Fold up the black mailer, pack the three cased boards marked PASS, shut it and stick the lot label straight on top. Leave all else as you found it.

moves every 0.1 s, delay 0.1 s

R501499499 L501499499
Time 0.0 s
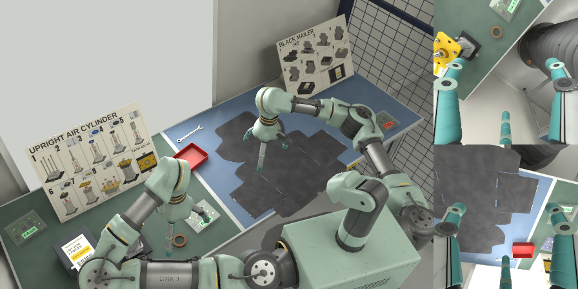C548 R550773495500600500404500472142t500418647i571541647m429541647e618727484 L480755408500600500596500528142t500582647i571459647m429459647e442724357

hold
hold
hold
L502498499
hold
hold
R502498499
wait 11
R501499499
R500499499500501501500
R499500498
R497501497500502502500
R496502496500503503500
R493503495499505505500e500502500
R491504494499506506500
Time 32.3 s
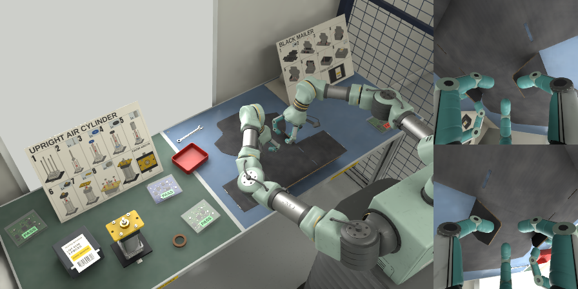C548 R577812543472594481422467447044t500470632i527515633m474515632e655744521 L558812530528594518422533448043t500529632i526485632m474485632e540761448

R494524494504500496500t500501500 L508524504498500505500
R497524496504500495500 L504524501497500505500
R499521497504500495500 L503521500497500506500t500501501
R500517497504500495500 L502517499497500505500
R501510498 L502510498498500504500t500502501
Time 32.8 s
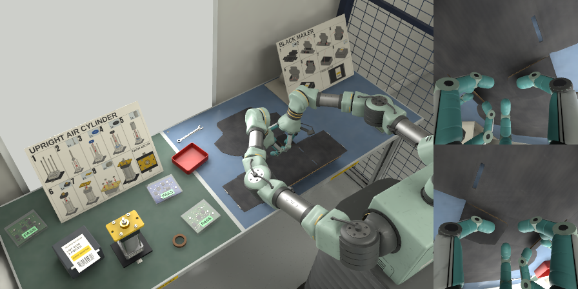C548 R575821542479597486420474446043t500471632i527515633m474515632e649748518 L559820531522597514420526447043t500529632i526485632m474485632e545763451

R504499500t500499501 L499500497
R509480504 L493480494
R516461508 L486460489
R525442515t500498501 L476442482t500501501e475474489
R531436518 L472436478
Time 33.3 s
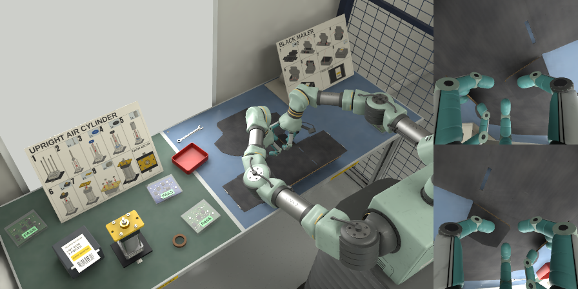C548 R580811546480597487420476446044t500470633i527515633m474515632e653743520 L555810528520597514419524446044t500530633i526485632m474485632e541759450

R526449514 L477450481
Rt500500499 Lt500499499
L495488494
R503496500
hold
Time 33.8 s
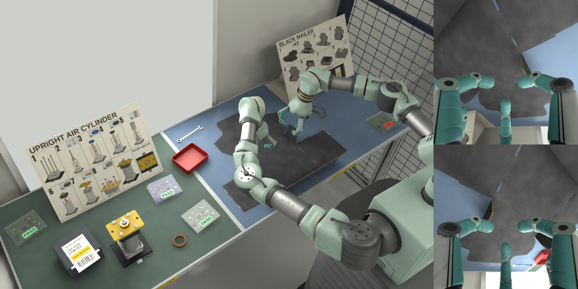C548 R585801549480597487420476446044t500470632i527515633m474515632e659735523 L550800525520597514419525446043t500530632i526485632m474485632e535753446

hold
hold
hold
R517498488502496498500t500497503i505503505m494503505 L506500501499507503500t500503502i504498504m496498504
R533498477504492497500t500492510i509505513m490505513 L512503503497514507500t500507508i512493513m488494513
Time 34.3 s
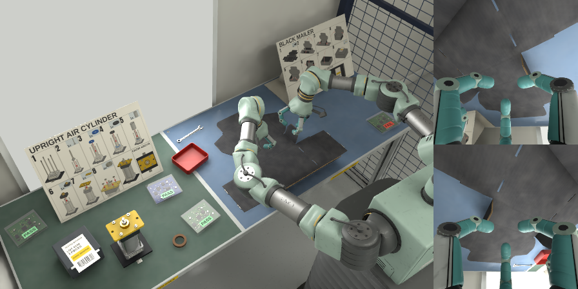C548 R586801548480597487420476445046t500469633i527516634m473516633e660735523 L550800524520597514419524447045t500530633i526485633m474484633e535753446

R550497465506487496500t500487514 L518505505496522510500t500514514i510495512m490495512
R560496458507484496500t500490510i507504508m493504508 L523505506496526513500i509495509m491495509
R565496454507483495500m497502503 L524508506496529513500
R567496452507482495500t500498501 L525513505496530514500
R568496451507482494500t500499500 L522521504496526512500
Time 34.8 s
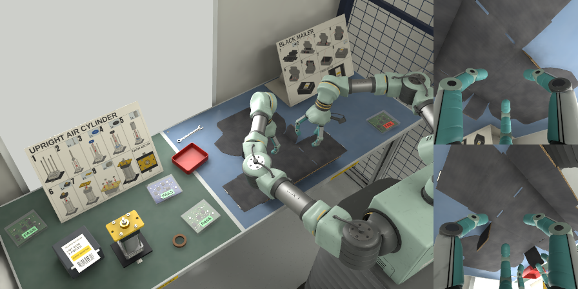C548 R607800534487599493431486429071t500457647i538522646m462522646e683729528 L557804527508600503403508476073t500544647i539478646m461478646e543749454

R568496451508481494500 L518529503497519509500t500501499
R568496451508481494500e549484497 L514535501t500501500
R568498451508481494500e545485495 L511540500
R563507458508484496500e541493494 L508539499500502501500
R553522471509487498500 L505534498
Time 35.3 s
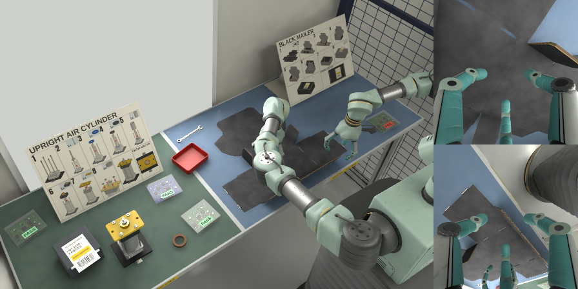C548 R633799517495600502450499413072t500456647i538522646m462522646e703723527 L563817528500600500400500492074t500545647i539478646m461478646e551754458

R536540489512492503500 L503524498
R515553506517496508500 L501513498
R497550519518498511500
R485534528514499509500 Lm500499501
R479516530
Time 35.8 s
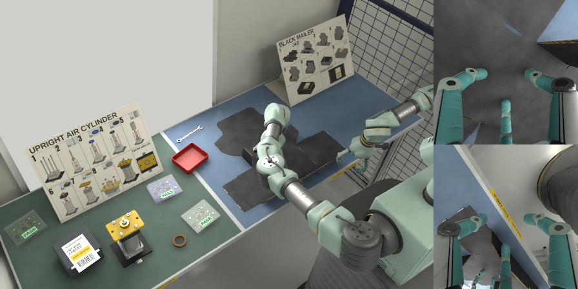C548 R640816518486597521456513411071t500456647i538522646m463522646e710734527 L563821528500600500400500493074t500545647i539478646m461478646e552757458

R476504528503500502500e485502503 L499508498i499499501
R476498522498500499500e480497504 Lt500499500
R474495518495500496500e473492504 Li499499502e504502501
R471493513491500494500m497500501e465492504
R468493508488500492500 Li498499502m500499501
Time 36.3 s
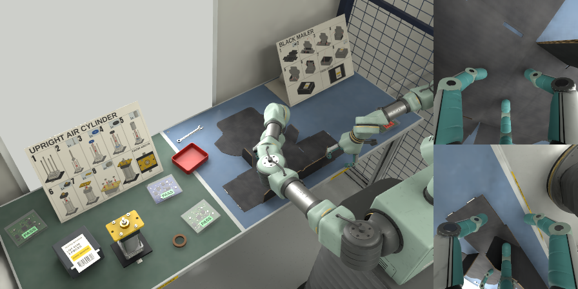C548 R631817527487597519456512411070t500456647i538522646m464522646e702733528 L563821528500600500400500493074t500545647i540478646m461478646e553756458

R465492501486500490500m496500501 Lm500498501
R464492495484501489500
R465493487484500489500m497501500 Li498498501
R468495481485500490500 Lm499498501
R474496476487500492500
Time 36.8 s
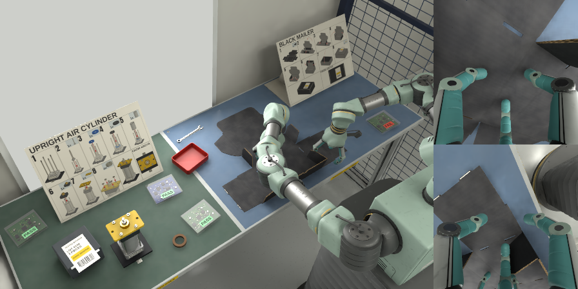C548 R619815525500600500457500410072t500456647i538522646m461521647e684731528 L563821528501600500400501493074t500545647i540478647m462478646e552756458

R481498473491500494500m499501499 Li497498501
R489500473
R494501474
R500496486500500500500
R504486506503500502500m500502500
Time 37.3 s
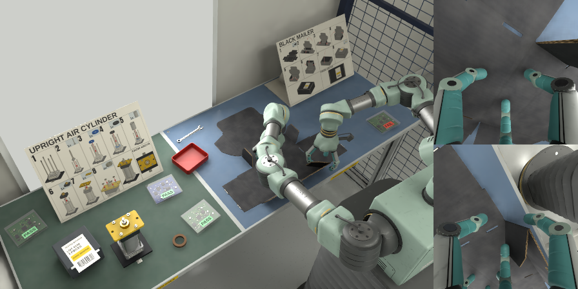C548 R614814516506600492457495410072t500456647i538522646m460521646e676732527 L563821528501600500400501493074t500545647i540477646m461478646e552756458

R512473523505500504500m501502500
R522462530507500505500 Lm499498501
R526457531507500504500 Li497499501
R523458530505500503500m501500500 Lt500501500i496499501
R515466526 Lm498498501
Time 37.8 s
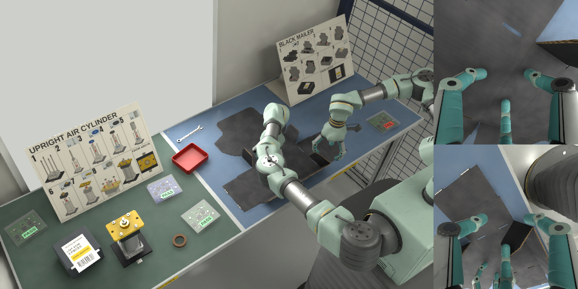C548 R621801527500600500457500410072t500456647i538522646m461523646e688723528 L563821528501600500400501493074t500545647i540478647m461478646e552756458

R508479518
Rm501499500 L500509498
R501496503
hold
hold
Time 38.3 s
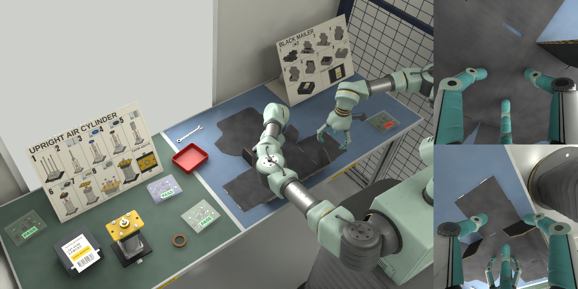C548 R623797530500600500457500410072t500456647i538522646m462522646e691720527 L563821528501600500400501493074t500545646i539478647m461478646e552756458

hold
R503506510498509501500t500506493i493496490m508496490
R506512521496518503500t500511489i490494486m511494486
R510518530494526504500t500512487i490494488m510494488
R512521534494529505500t500509495i498499500m502499500
R513524535494530505500t500508498i490494498m509494498 Li496498501
